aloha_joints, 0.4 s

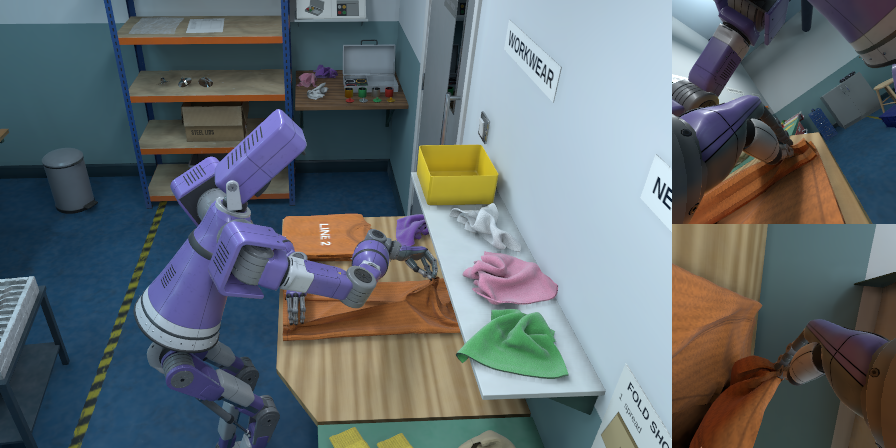R joints 90 19 -80 74 -5 -87 30, 675 -185 907, 23 -83 -50, 97 20 10, 0, tips 14 44 123, 23 53 126, 3 48 125, -13 47 122. L joints 51 34 -70 109 119 -48 -90, 214 -95 830, -30 -65 -70, 30 63 -72, 0, tips 16 -38 124, 21 -51 125, 6 -50 125, -13 -47 121. Torso joints 421. Base. Camera -313 -1389 2141, 39 73 -56, 89 -46 1
[0.893, 0.600, -1.219, 1.896, 2.077, -0.840, -1.571, 0.00, 0.016, -0.038, 0.124, 0.021, -0.051, 0.125, 0.006, -0.050, 0.125, -0.013, -0.047, 0.121, 1.572, 0.332, -1.400, 1.292, -0.085, -1.525, 0.523, 0.00, 0.014, 0.044, 0.123, 0.023, 0.053, 0.126, 0.003, 0.048, 0.125, -0.013, 0.047, 0.122, 0.421, 0.000, 0.000, 0.000]

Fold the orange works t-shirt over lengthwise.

[0.850, 0.591, -1.184, 1.833, 2.137, -0.895, -1.663, 0.00, 0.021, -0.080, 0.101, 0.019, -0.027, 0.112, 0.005, -0.038, 0.118, -0.013, -0.047, 0.121, 1.534, 0.230, -1.416, 1.112, -0.120, -1.444, 0.557, 0.00, 0.021, 0.081, 0.101, 0.017, 0.023, 0.111, 0.005, 0.038, 0.119, -0.013, 0.048, 0.122, 0.421, 0.000, 0.000, 0.000]
